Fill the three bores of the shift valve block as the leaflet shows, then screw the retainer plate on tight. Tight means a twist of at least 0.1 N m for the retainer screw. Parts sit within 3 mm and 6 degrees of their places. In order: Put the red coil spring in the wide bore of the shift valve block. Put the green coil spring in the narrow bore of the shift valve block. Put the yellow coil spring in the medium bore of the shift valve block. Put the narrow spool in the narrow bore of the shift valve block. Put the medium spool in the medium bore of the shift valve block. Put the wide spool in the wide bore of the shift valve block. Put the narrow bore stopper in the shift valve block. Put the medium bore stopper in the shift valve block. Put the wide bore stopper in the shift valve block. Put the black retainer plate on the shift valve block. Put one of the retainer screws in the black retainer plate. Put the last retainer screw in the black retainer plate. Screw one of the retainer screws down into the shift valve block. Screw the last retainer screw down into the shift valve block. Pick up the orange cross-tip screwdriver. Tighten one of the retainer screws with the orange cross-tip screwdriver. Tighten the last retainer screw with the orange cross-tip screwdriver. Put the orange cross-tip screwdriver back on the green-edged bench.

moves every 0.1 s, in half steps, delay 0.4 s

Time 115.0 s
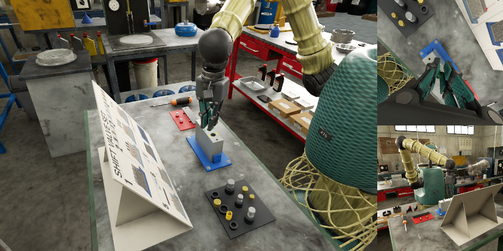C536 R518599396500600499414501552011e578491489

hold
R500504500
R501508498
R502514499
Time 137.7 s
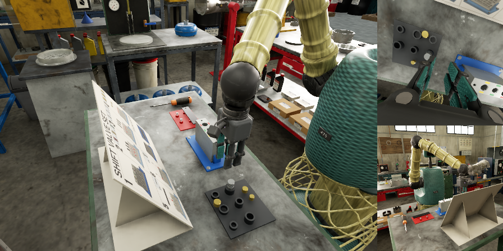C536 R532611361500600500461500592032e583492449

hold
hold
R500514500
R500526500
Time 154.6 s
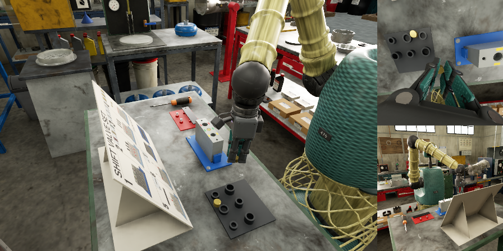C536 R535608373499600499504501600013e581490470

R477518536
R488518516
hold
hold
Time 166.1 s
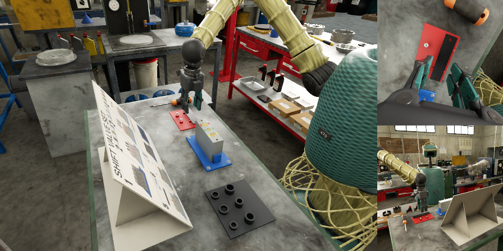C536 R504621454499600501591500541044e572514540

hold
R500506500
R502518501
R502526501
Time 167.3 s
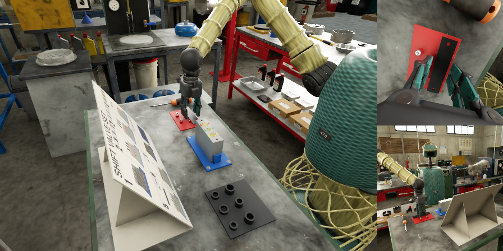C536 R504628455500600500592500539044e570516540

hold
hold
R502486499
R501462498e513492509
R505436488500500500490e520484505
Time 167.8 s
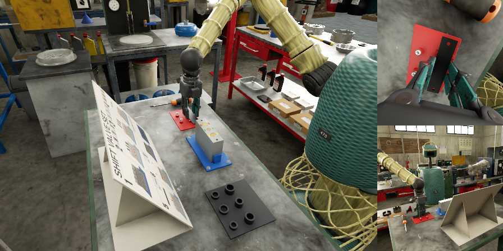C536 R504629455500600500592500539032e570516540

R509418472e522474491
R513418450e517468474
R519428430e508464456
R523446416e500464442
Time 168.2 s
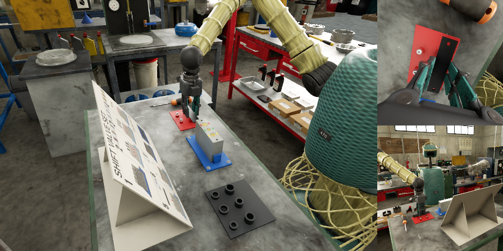C536 R504623455500600500592500539032e573514541

R525460407e493468433
R526474403e490474430
R527484400e487476427
R527490400e486480425
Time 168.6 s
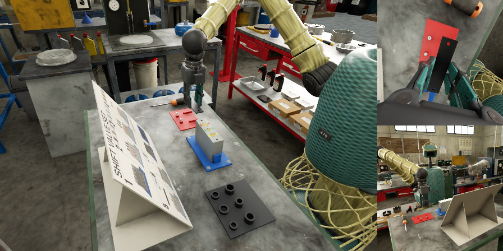C536 R508607443500600500592500539032e575506532

R526494405e487484427
R521504423e488492439
R513514446e487498456
R508516471498500501500e489502476
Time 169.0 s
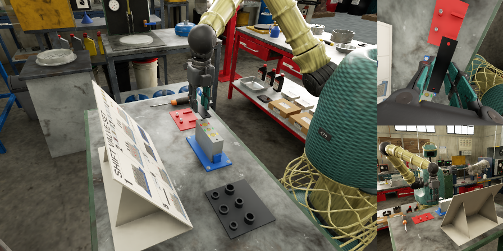C536 R513602422500600501592500539032e572501515

R503508489
hold
hold
R504502491
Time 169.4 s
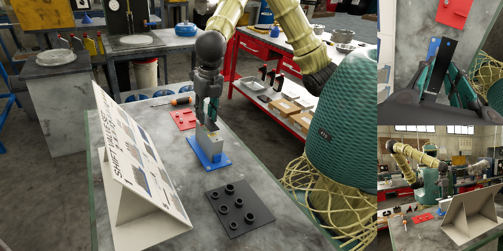C536 R517604407500600501592500539032e570500504

R507504481
R510508476
R508510479
R505512488
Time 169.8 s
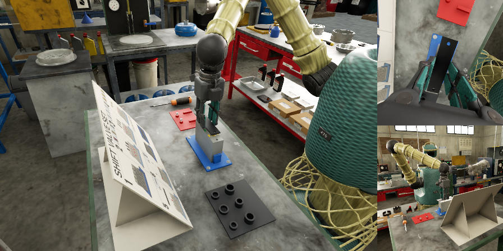C536 R518604406500600500592500539032e570500504

R501508496
R500504500
hold
hold
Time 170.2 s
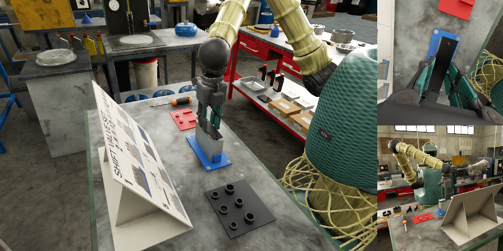C536 R519606402500600500592500539032e569499500

hold
R502500499500500500515
R502500499500500500504
hold
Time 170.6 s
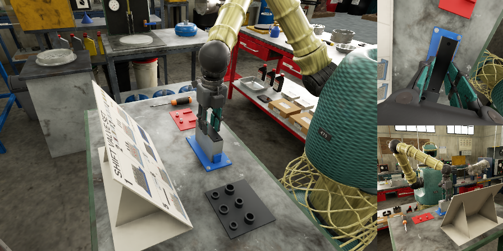C536 R519607402500600500592500539032e569499499

hold
hold
hold
R498492501500494500500e496506509
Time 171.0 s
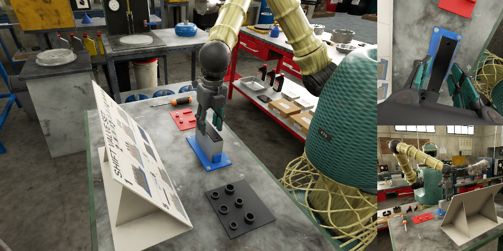C536 R520607402500600500592500539036e569499499

R497478503500480500500e495508518
R491472513500464500500e491514532
R485474525501446502500e482526547
R474482541502428501500e474540562
R466492554502414499500e469554572
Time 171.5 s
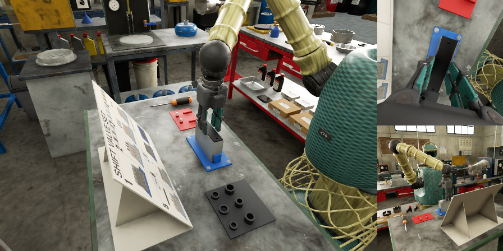C536 R519606402500600500591500542036e568500501

R461500559502406499500e467562579
R460506562500400500500e469566578
R460508562500400500500e475564572
R461512559502400501500e480562566
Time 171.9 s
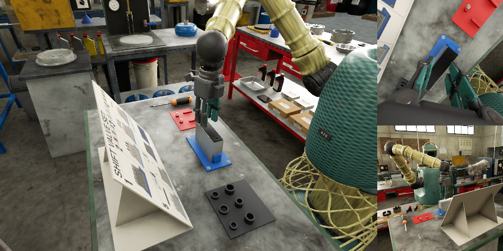C536 R515601409499600501563500578036e563508514

R462516557501402502500e482562559
R464522554500404500500e483562557
R466528554501404502500e486562552
R468538549501404502500e487562548
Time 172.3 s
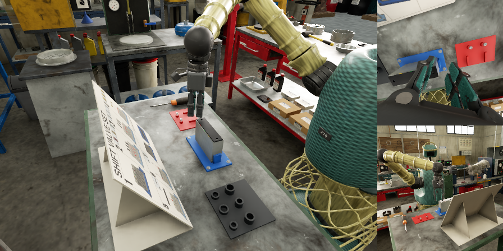C536 R506603422499600500494500600036e558523530

R474544541500408500500e487558539
R480548531500416500500e486552529
R487546519501426502500e487544520
R495540510501440502500
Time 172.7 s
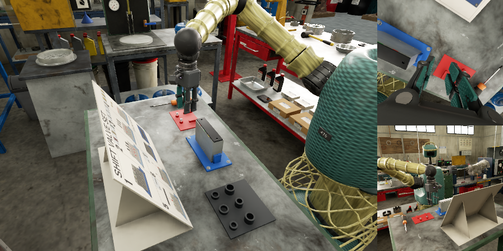C536 R498608434498600498429500571036e554536542

R499530502500456500500
R500514500500478500500
hold
hold
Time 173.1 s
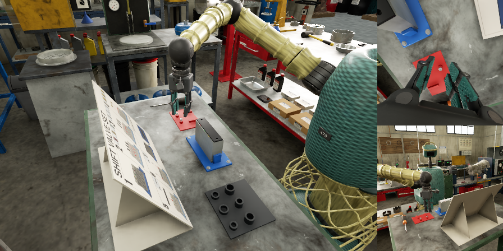C536 R494618440499600497402499519036e552546547

R501500498500500500500
hold
R500504500500500500487
R501514502
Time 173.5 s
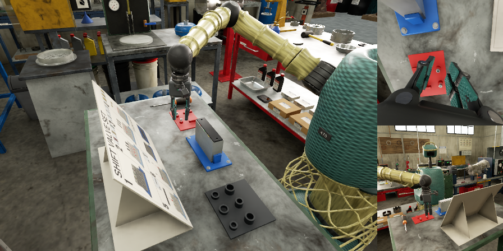C536 R494621441499600497400499504036e551547547

R501524502
R500528500
R500524500e494514502
hold
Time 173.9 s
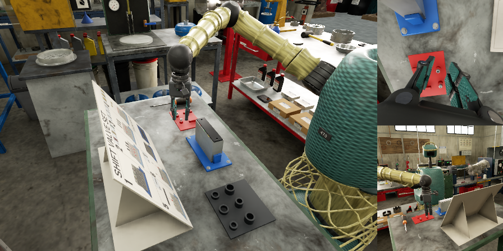C536 R494622441499600497400499504030e551547547

R502504499
hold
hold
hold
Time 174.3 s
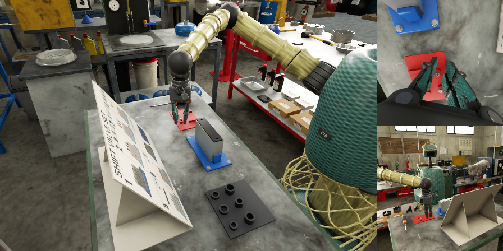C536 R494627441499600497400500504023e550550547

R500498500500500500485
hold
hold
hold
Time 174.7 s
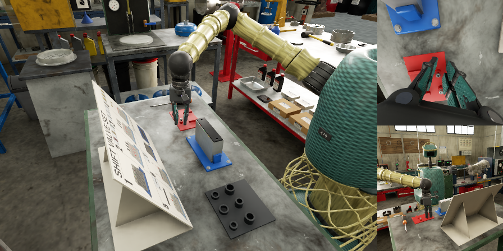C536 R494627441499600497400499504023e550550547

hold
R501488498500496500497
R501470498500490500500
R503462495500474500500
R508464491500454500500e500500500
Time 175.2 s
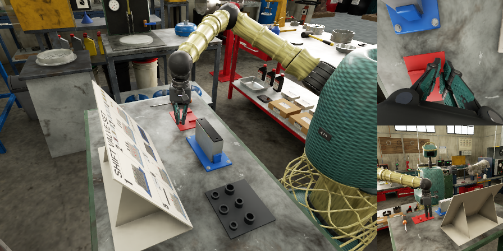C536 R494627441499600497400500504010e550550547

R513468486500434500500e496506499
R518468482500416500500e494504493
R524464474500404500500e490504488
R528462469500398500500e489502484
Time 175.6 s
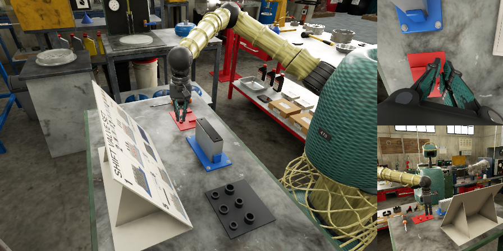C536 R495621440500600497401499489010e551548547

R530464468499394498500e486502481
R530466468501392498500e486502479
R530466466500392500500e485502477
R532466466500394500500e485502477
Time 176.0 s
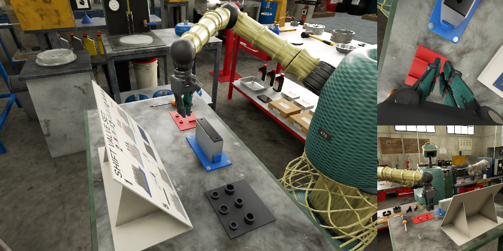C536 R499614436501600497427499432010e549549545

R534468465499394498500e484502475
R534472465499394498500e484504473
R532478466500402500500e484504475
R529482471500412500500e485506477
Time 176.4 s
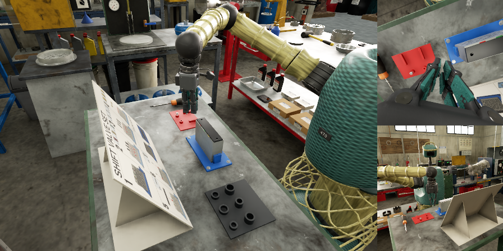C536 R505606429503600500499500400010e546549541

R522494477500428500500e486508481
R514506483499444498500e488512487
R508508491499466498500
R503504497500486500500
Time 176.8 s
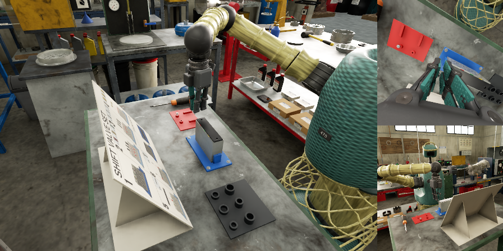C536 R512600422502600502568500426010e543550536

hold
hold
R501502498
R501506498
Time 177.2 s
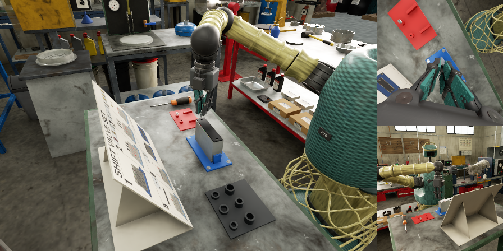C536 R515601419502600503589500454010e541552534

R503508497
R503510497
R501510498
R500510500
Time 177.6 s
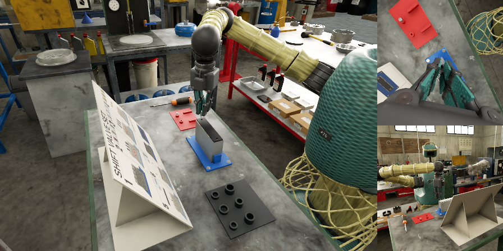C536 R515601419501600503589500455010e541552534

R500510500
R502510499
R502510499
hold
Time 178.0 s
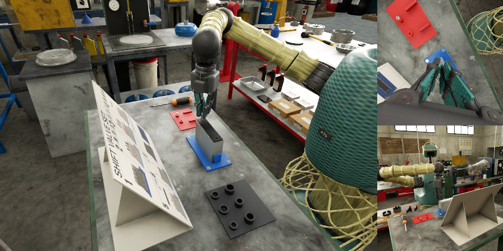C536 R515604418501600503589500455010e541552534

hold
hold
hold
hold
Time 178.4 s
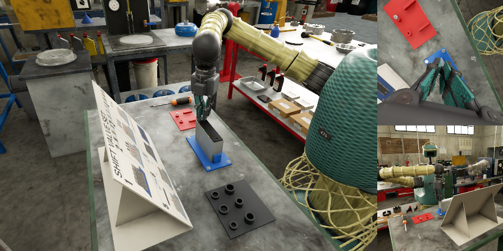C536 R515606418501600503589500455010e541553534

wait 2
R501500498500506500500
R505500496500542500500
R508500493500582500500e507480496
R509500489500600500500e509474495
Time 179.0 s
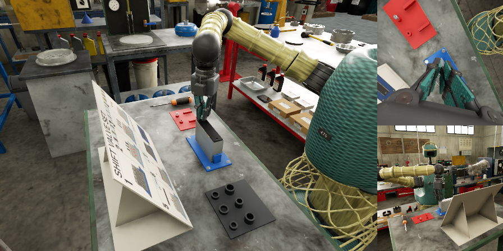C536 R515606418501600503589500455010e541553534

R507500488500604500500e510470493
R505500488500604500500e510472493
R502500487500602500500e512470492
R500500487500604500500e514466490
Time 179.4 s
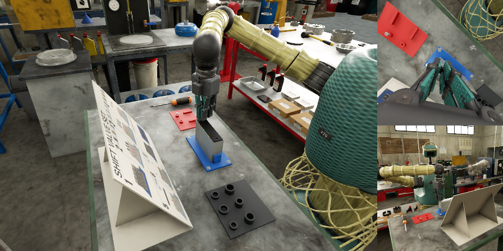C536 R517606417502600501556500417010e542549534

R498500486500606500500e514466490
R494500487500608500500e514466490
R492500488500608500500e515464487
R491500490501608502500e517462487
